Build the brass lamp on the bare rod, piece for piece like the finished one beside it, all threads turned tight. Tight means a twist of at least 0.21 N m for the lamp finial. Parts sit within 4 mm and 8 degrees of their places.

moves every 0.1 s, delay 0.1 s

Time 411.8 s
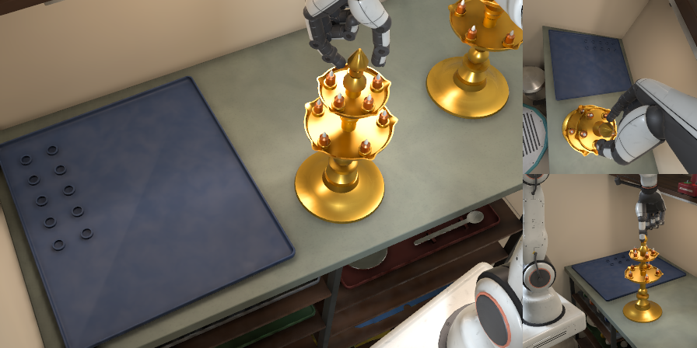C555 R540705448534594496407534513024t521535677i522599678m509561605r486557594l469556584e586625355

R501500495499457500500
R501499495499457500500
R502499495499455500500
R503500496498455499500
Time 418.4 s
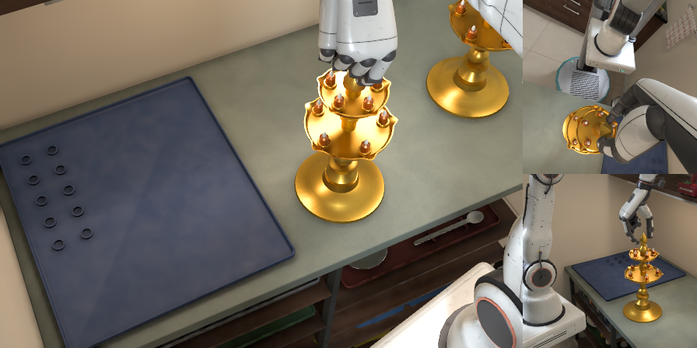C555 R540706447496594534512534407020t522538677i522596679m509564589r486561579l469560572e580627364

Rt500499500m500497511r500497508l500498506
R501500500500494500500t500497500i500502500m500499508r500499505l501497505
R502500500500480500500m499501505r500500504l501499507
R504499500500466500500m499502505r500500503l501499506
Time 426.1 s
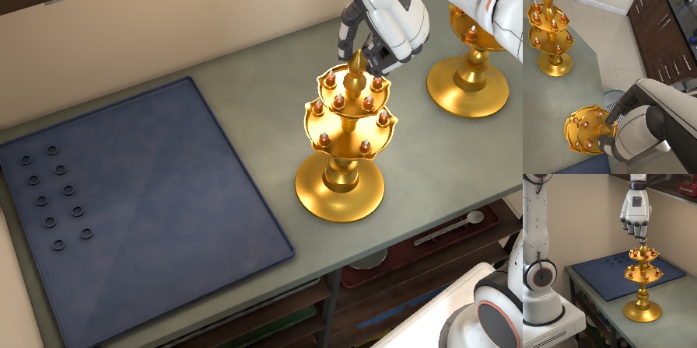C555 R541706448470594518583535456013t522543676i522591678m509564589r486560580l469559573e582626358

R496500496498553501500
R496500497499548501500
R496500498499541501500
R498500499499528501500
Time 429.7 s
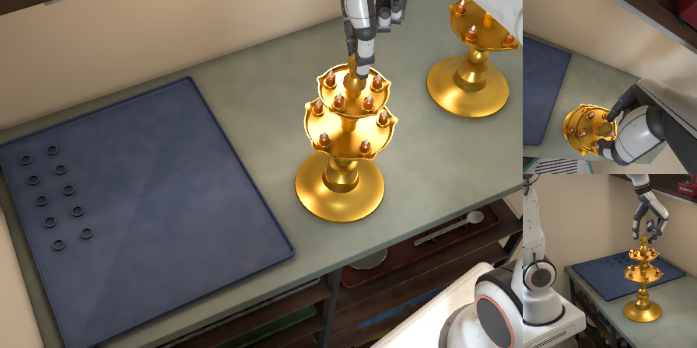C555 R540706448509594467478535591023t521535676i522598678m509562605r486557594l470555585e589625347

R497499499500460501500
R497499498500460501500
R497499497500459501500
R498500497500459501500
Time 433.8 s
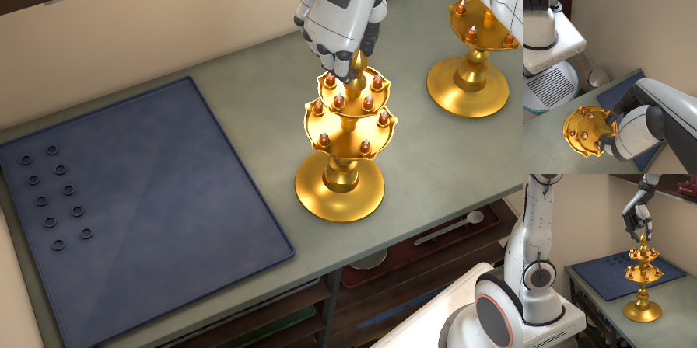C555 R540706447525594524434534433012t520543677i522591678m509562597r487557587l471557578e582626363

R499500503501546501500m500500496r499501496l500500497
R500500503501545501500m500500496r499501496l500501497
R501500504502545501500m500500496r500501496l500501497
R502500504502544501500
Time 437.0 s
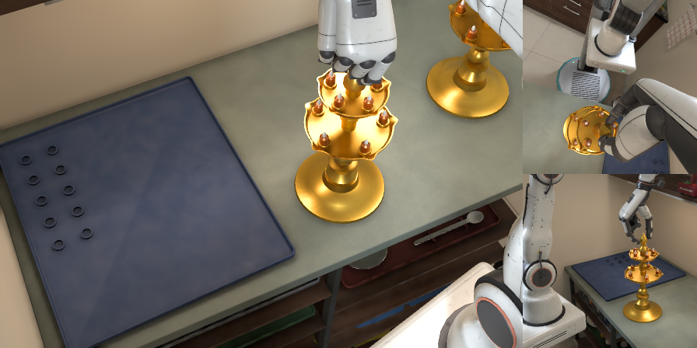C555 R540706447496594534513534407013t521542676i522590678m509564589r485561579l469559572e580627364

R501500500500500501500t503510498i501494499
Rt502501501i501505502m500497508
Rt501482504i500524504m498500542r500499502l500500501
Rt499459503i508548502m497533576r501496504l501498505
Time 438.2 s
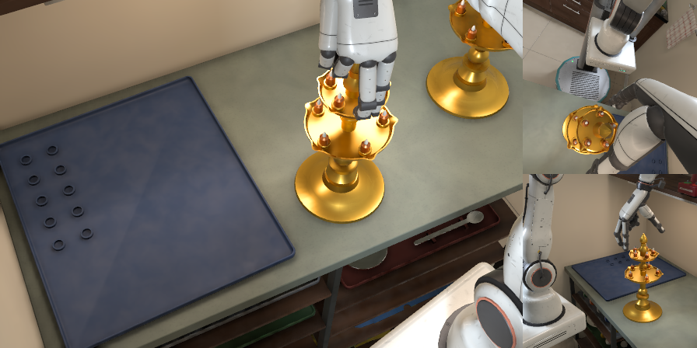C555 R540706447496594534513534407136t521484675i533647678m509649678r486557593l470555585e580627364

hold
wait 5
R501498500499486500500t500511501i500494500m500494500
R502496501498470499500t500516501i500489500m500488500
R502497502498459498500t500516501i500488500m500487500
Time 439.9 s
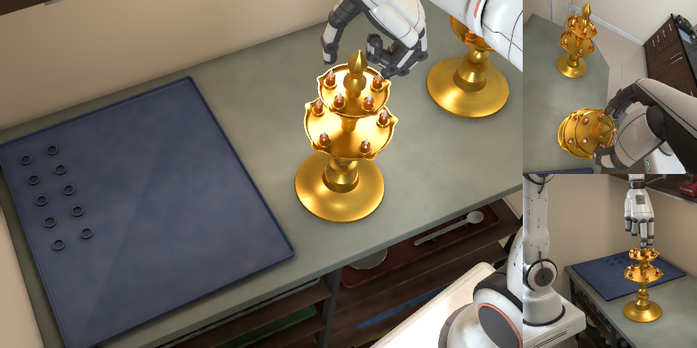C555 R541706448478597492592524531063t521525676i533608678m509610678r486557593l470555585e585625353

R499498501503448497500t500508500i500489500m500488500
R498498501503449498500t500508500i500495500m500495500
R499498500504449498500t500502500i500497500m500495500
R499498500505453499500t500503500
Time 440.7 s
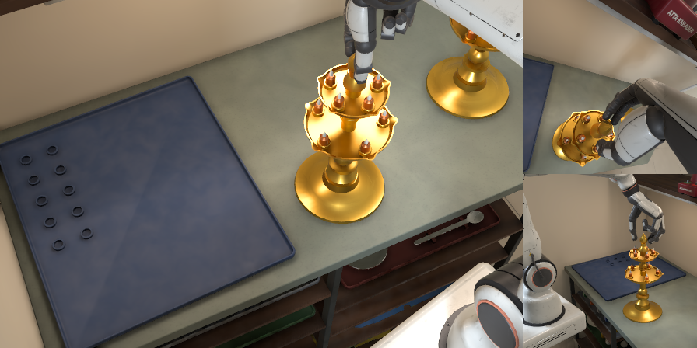C555 R541705448503599485486515598042t521534677i533597678m509598678r486557593l470555585e596626334

R501499499503471502500t501500500i501500500m500499500r500500501l501500500
R501499500503472502500t500501500r500500501l501500500
R500499500502472502500t500499501l500500501
R500499500502472502500i500501500
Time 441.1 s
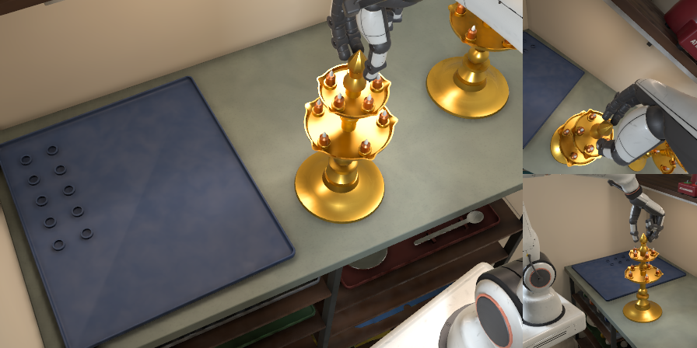C555 R541705448506599490449512585040t522536676i534597678m509597678r486557594l470555585e594626333

R501499500502472502500
R501499500501472502500
R500500500500470502500
R500500500500469503500
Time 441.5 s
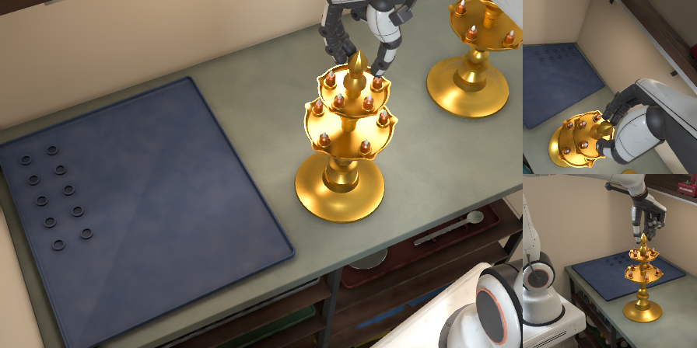C555 R541705448508600495418509556040t522536677i534597678m509597678r486557594l469555585e591625338

R501500500500468503500
R501499500500466503500
R500500500499463502500
R500500501499461502500
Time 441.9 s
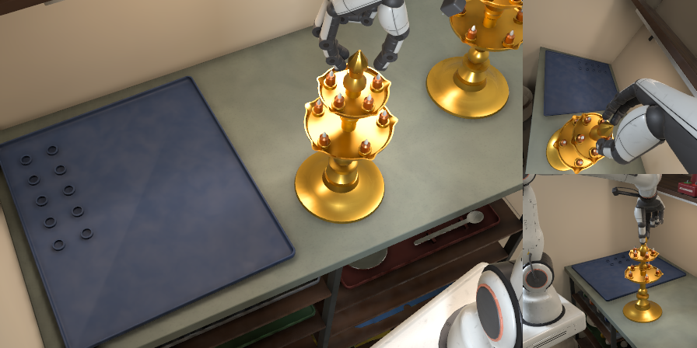C555 R541705448505600500400505508040t522536677i534597678m509597678r486557594l469555585e588625352

R500500501498459502500
R501500500497459502500
R500501500497462502500
R500500501497472501500
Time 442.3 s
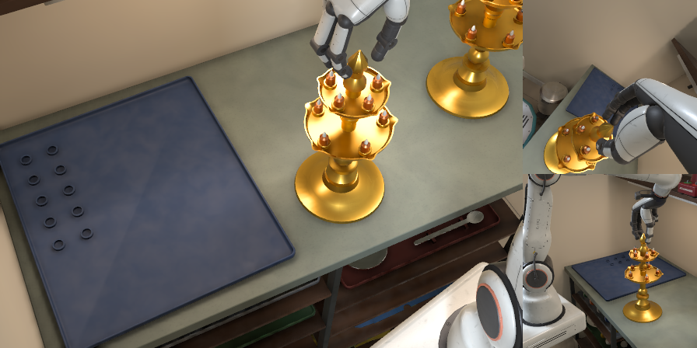C555 R541705448501600502414502449040t522536677i534597678m509597678r486557594l469555585e585628370

R500500500498487500500
R500500499
hold
hold
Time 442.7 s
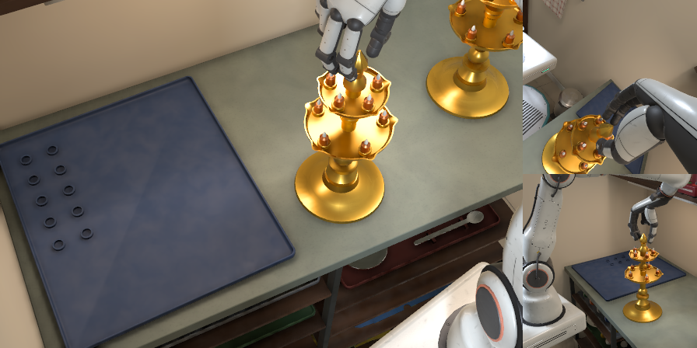C555 R541705448500600500425500434040t522536677i534597678m509597678r486557594l469555585e583629374

Rt500506500i500495500m500494500
hold
Rt500506500i500495500m500494500
Rt500505500i500495500m500494500
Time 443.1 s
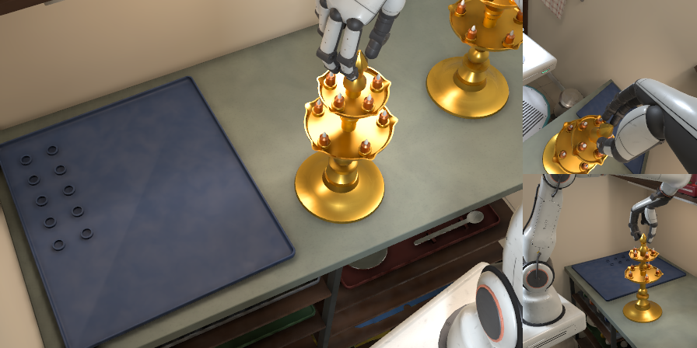C555 R541705448500600500425500434030t522541677i534593678m509591678r486557594l469555585e583629374

Rt500505500i500495500m500498500
Rt500500499i500495500m500500499
Rt500502499i499500500m500497499
Rt500511497i499496499m500493498r500500498l501500498
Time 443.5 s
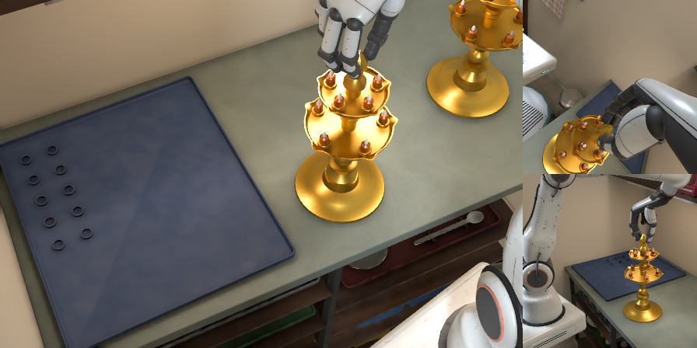C555 R540705448500600500425500434025t522543677i534589678m509590678r486557594l469555585e583629374

Rt501521494i498492497m499489496r500500496l501501496
Rt502525493i498489497m499487495r500500496
Rr500500496l501501496
Rt502524493i499490497r500500496l501501496
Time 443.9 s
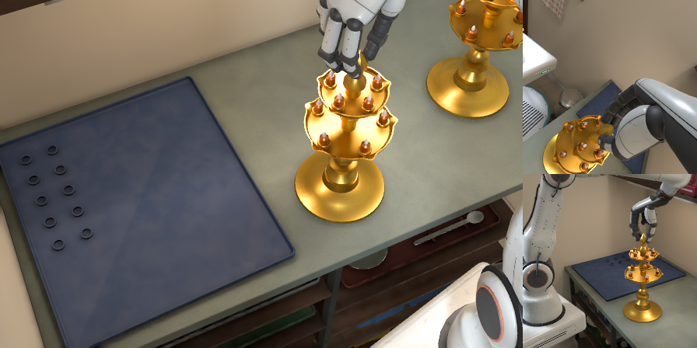C555 R541705448500600500425500434022t522545677i533588678m509589678r486557589l470556581e583629374

Rm500487495r500501496
Rr500501496l500501497
Rr500501496l500501497
hold
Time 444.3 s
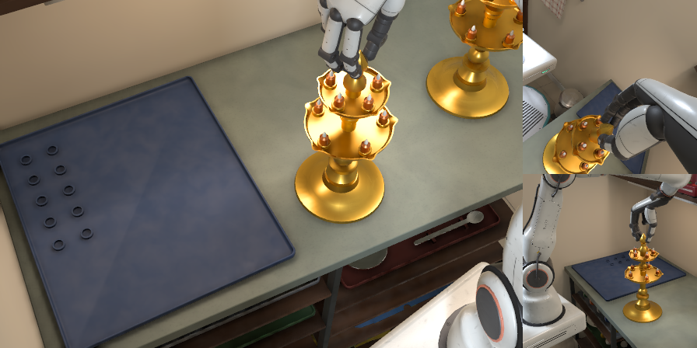C555 R541705448500600500425500434022t522545677i534588678m509589678r486558584l470558576e583629374

Rt502524492i498489496r500501496l500501497
R500499499500505500500t502525492m499486494l500501497
R501500499500515500500r499502498
R501500499500526500500r499502499
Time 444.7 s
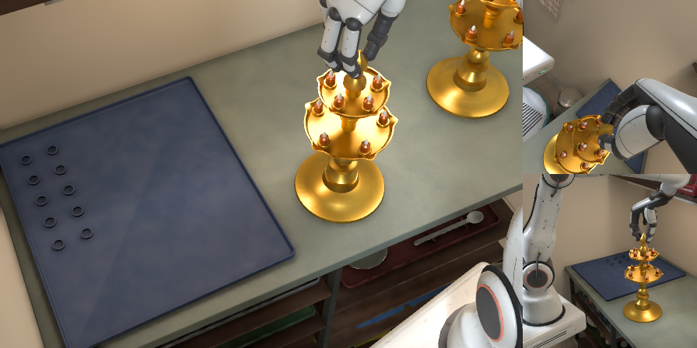C555 R541705448501600499418500442022t522545677i534588678m509589678r486559580l469559573e584628371

R501500499500535501500t502526491i498488496r499502499
R501500499501541501500
R501501499501542501500
R501501499501539501500
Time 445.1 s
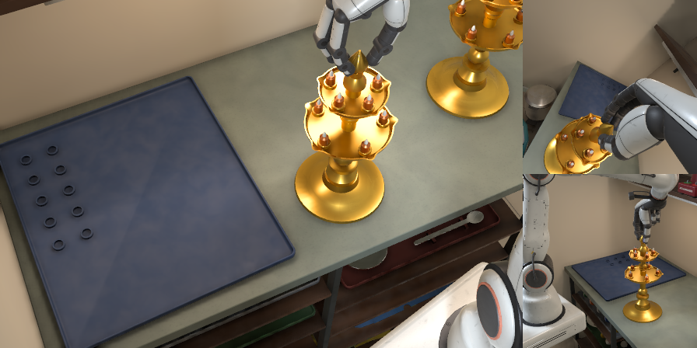C555 R541706448500600498400500504021t521546676i534588678m509589678r485560580l469559572e588625355

R500501499502533501500
R500501499502523500500
R500501500501511500500
hold
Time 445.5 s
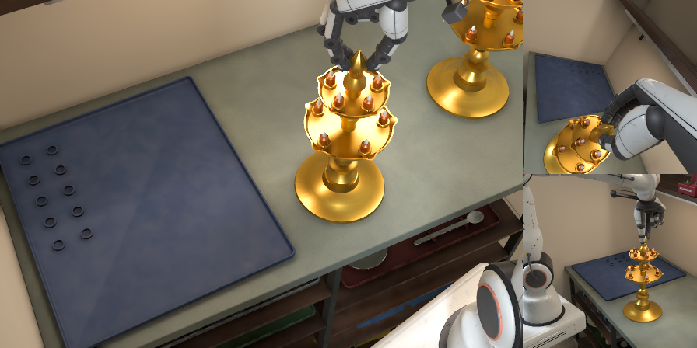C555 R541706448500600499405500532021t520545676i534587677m509589678r485560580l469559572e590625343

R501501500
hold
R501501500501505500500
R501501500501517500500t505526491r500501499
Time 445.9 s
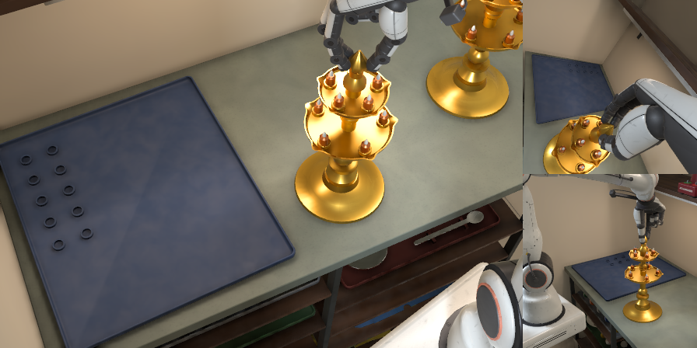C555 R541706448500600499407500538021t520545676i535587677m509589678r485560580l469559572e590625341

R500501500500526500500
R500502499500529500500
R500502499501523500500
R501501500501511500500
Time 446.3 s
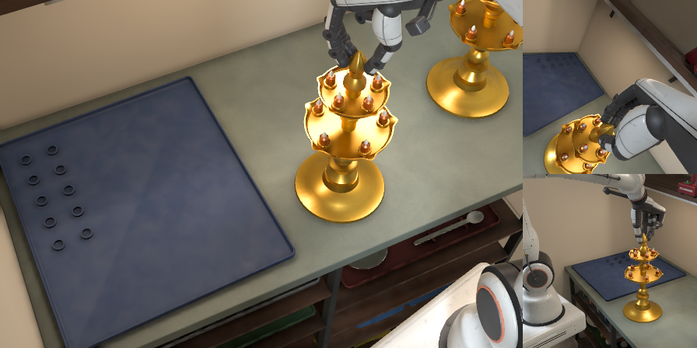C555 R540706448499600499426500567021t520546676i535587677m509589678r486561579l469559572e593626331

R501501500
R501501500501500500500
hold
hold
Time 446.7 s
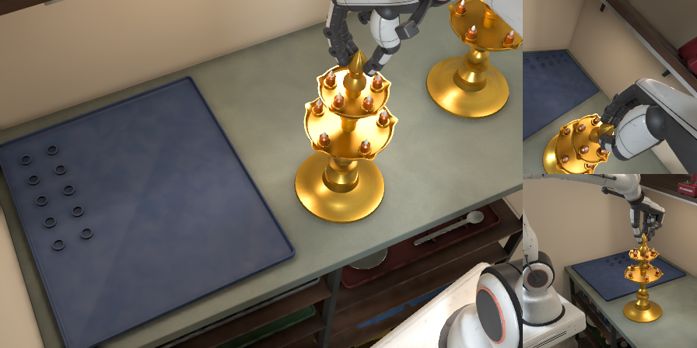C555 R540706448499600500427500569021t520546676i535587677m509589678r486561579l469559572e594626329

R500502500500510500500
R500502499500520500500
R501502499500523500500
R500502499500523500500t506525492i497488496m499485494
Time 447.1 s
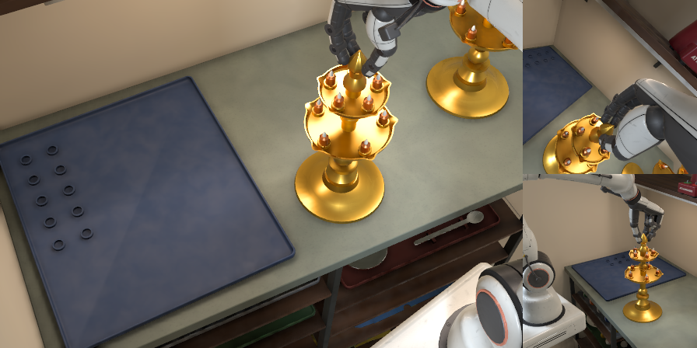C555 R540706447499600500449500586021t520546676i535587677m509590678r486561579l469559572e597627326

R500502499500521499500
R501502500500513499500
R501502500
Rt508525492
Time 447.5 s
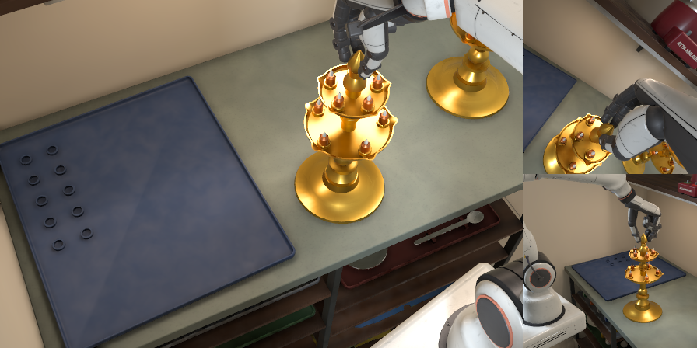C555 R540706447499600500463500593021t520546676i534587677m508589678r486561579l469559572e599628325

hold
R501502500500502500500
R501502499500511500500
R501502499499519500500
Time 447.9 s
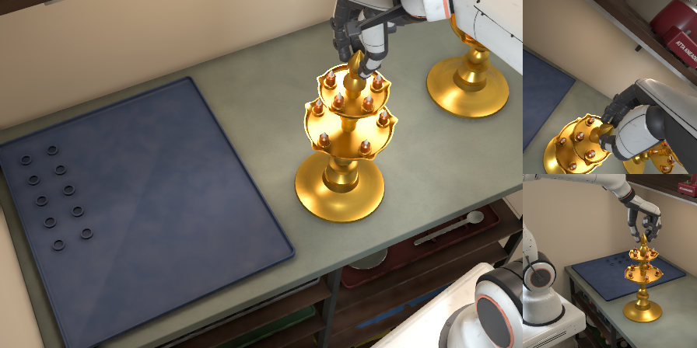C555 R540706447499600500473499596021t520546676i534588678m508589678r486561579l469559572e600628325

R500503499499524500500
R500503499499527499500
R500502500500521499500
R501502500500510499500
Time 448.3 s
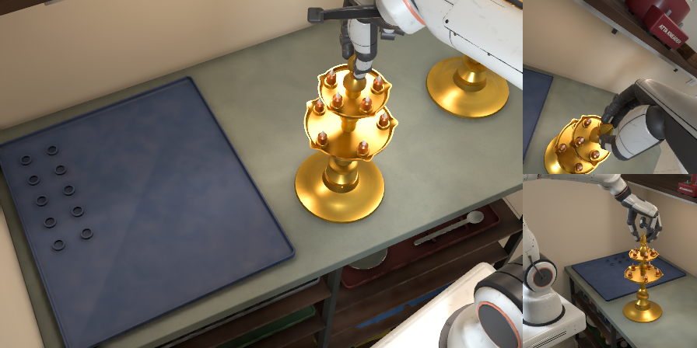C555 R540706448499600500504500600021t520546676i534587677m508589678r486561579l469559572e602627328

hold
hold
R501503499499512499500
R501503499499524499500
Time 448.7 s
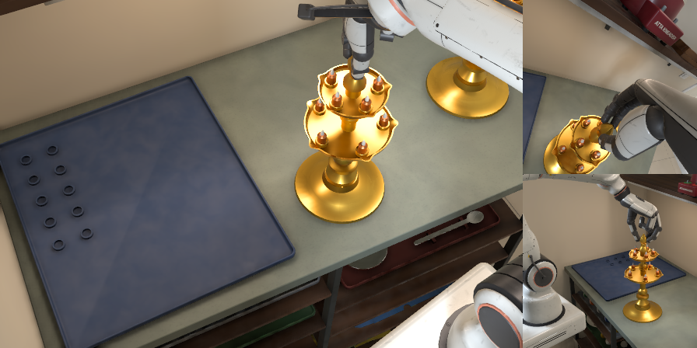C555 R540706448499600500513500599021t521546676i534588678m508589678r486561579l469559572e601627330

R500503500500529499500
R500504500500527499500
R501504500499517499500
hold
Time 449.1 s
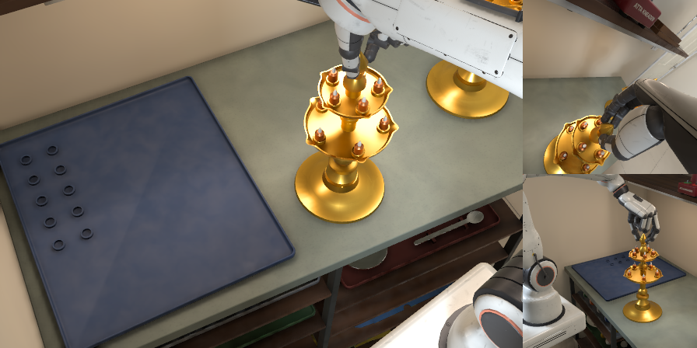C555 R540706448499600501546499589021t520546676i534587677m508589678r486561579l469559572e597625338

hold
hold
hold
R501504499499517500500t507525492i497487495
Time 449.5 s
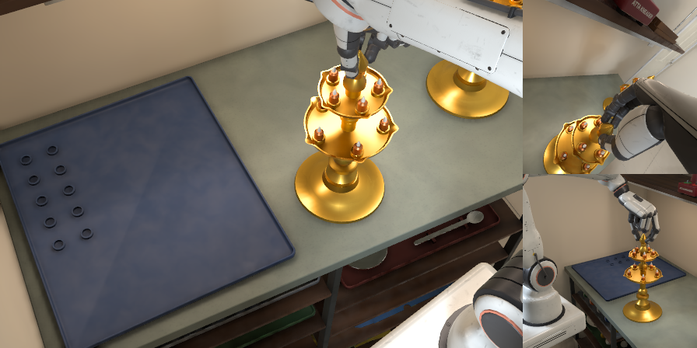C555 R540706448499600501550500587021t521546676i534588678m508589678r486561579l469559572e596625339

R501504500499531500500
R501504500499523499500
hold
hold
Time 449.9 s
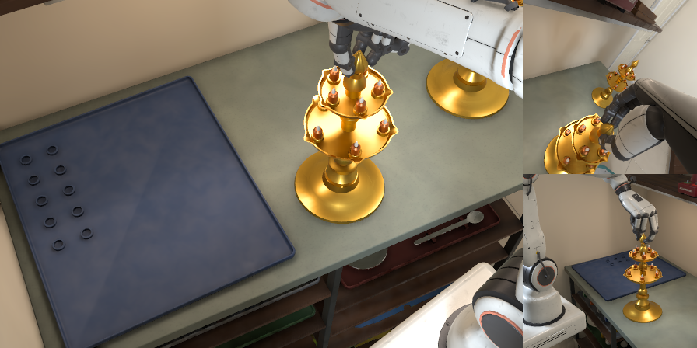C555 R540706448499600501571500571021t520546676i534587677m508589678r486561579l469559572e590625346

R501504499499513500500
R501505500499524500500
R501505500499518499500
R501505499499507499500
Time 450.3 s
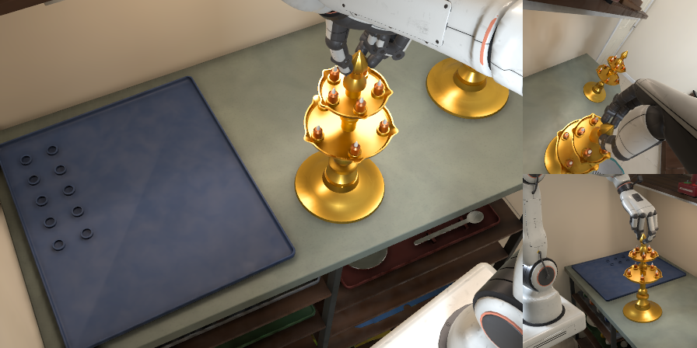C555 R540706448499600501584500554021t520546676i534587677m508589678r486561579l469559572e585625351

Rt510525492i497487496m500485494
hold
R501505499499503500500
R501505500499514500500
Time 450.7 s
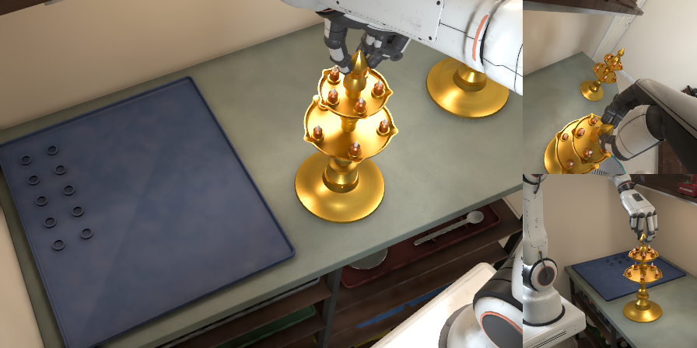C555 R540706448499600501585500552021t520546676i534587677m508589678r486561579l469559572e584625352

R501505500499524500500
R500505500499519499500
R501505500499508499500
R501505499
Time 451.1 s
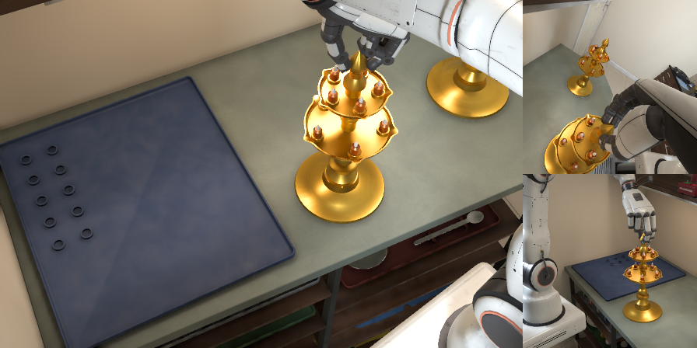C555 R540706448500600501595500531021t520545676i534587677m508589678r486561579l469559572e579626357

hold
Rt508520494i498491497m500489496
R501503499t503507499i499497499m500496499
R501499499t500499500i500501500m500501500
R501490499t500499500i500501500m500501500
R502479498t500499500i500502500m500501500
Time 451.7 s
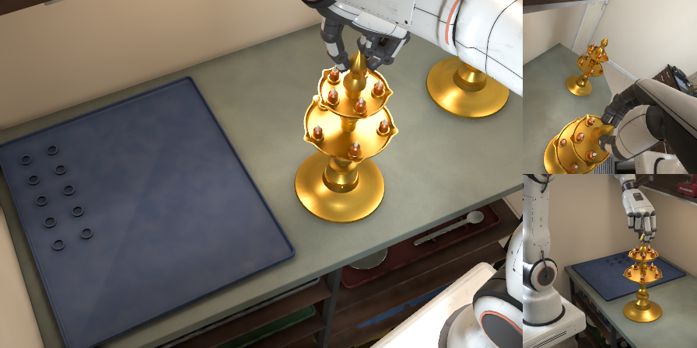C555 R540705448500600500595500531025t520543677i534588677m508591678r486561579l469559572e579626357

R505471494500500500500t500498500i500502500m500502500
R509473490500497500500t501492500i500509501m500507500r500498506l501498505
R514480484500491500500t501487500i500514501m500512500r500498505l500498505
R518488478500485500500t501483500i500518501m500516500r500497509l501498508
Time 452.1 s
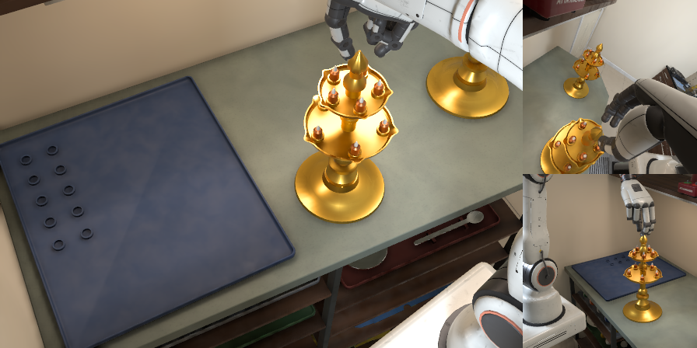C555 R542694445500600501594500534035t521539677i534594678m508595678r486559583l469558575e585625351

R518494473500482500500t500485500i500515500m500514500r500500505
R515498471500482500500t500490500r500500505l500500504
R510500470500482500500r500500503l500500502
R504500469500482500500r500500503l501500502
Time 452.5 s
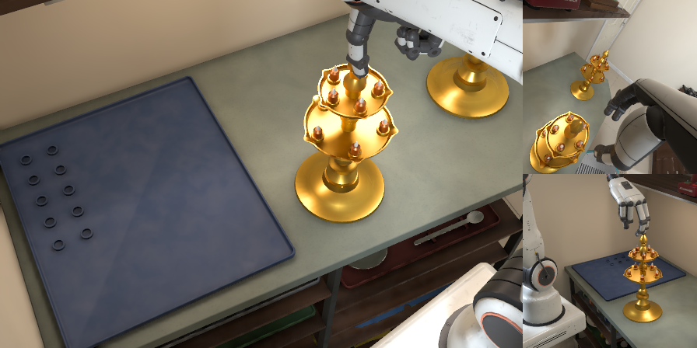C555 R549692432499600501579500561069t521521677i534612678m509612678r486558591l469556582e601626335

R498499468500482499500r500500502l501500502
R494500468499482499500r500499502l501500502
R491500470499482500500l501499501
R489500470499482501500r500499501
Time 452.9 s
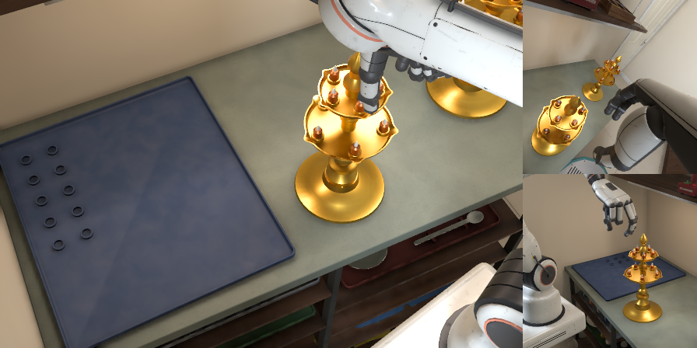C555 R548692419500600501562499579070t521521677i534612678m509612678r486558593l470556584e616631328

R486499471499481501500
R484500472499481500500
R483500473499482500500
R482500474499482501500
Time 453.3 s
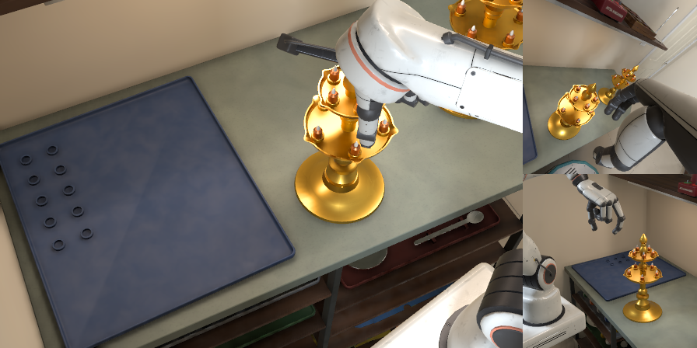C555 R541692406501600502537498593070t521520677i534612678m509612678r486557594l470555584e629635330

R479501476498482501500
R477502478498482501500
R474504482499481501500
R471505487499481501500
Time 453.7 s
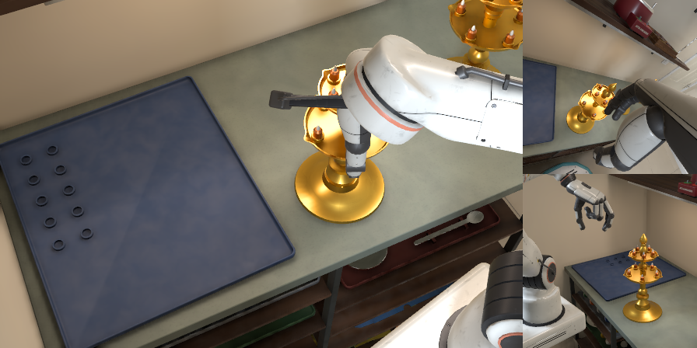C555 R531693395500600501506499600070t521520677i534612678m509612678r486557594l470555584e634637336

R470507495499482501500
R470508504499482501500
R472509512499482501500
R474509517499482502500
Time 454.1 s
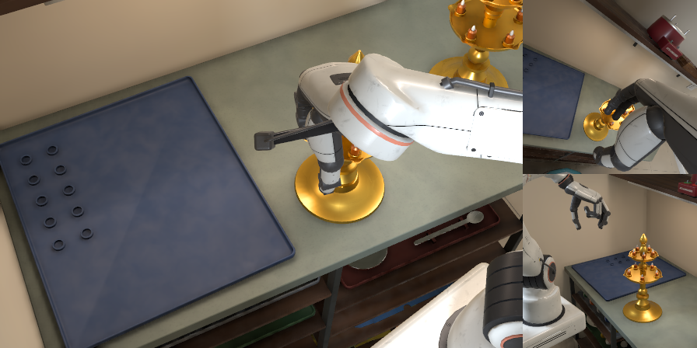C555 R518697396502600500477500597070t521520677i534612678m509612678r486557594l470555584e629635335

R479508518499484502500
R484506517500487502500
R491503512501493502500
R498501505501498502500
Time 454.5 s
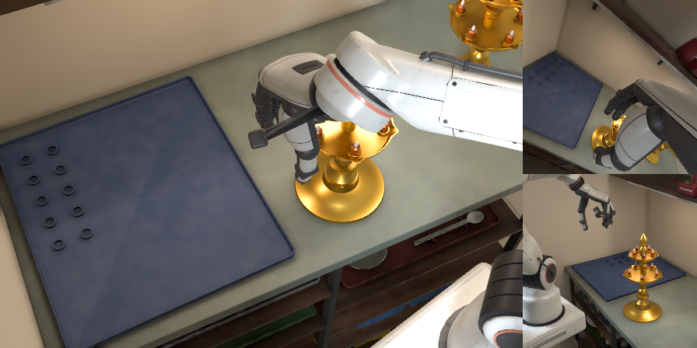C555 R510700402501600499458501591070t521520677i534612678m509612678r486557594l470555584e623632332

R501499502
R501499501
hold
hold
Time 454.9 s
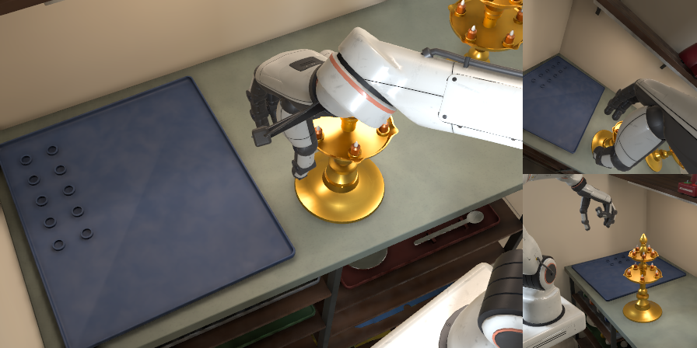C555 R510700402500600500459500591070t521520677i534612678m509612678r486557594l470555584e623633332

R500500502
R499500502
hold
hold
hold
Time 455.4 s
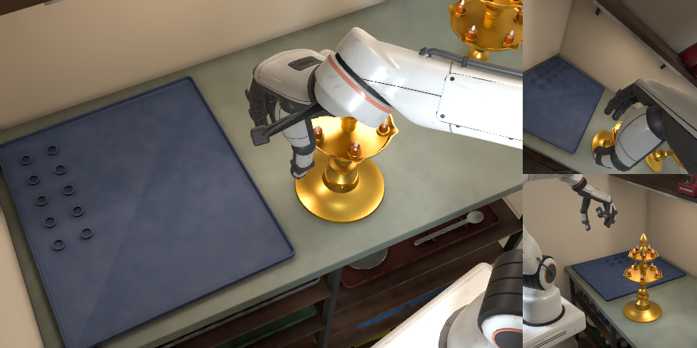C555 R510700402500600500459500591070t521520677i534612678m509612678r486557594l470555584e623632332

R500506493
R499514485
R498521477
R497526471
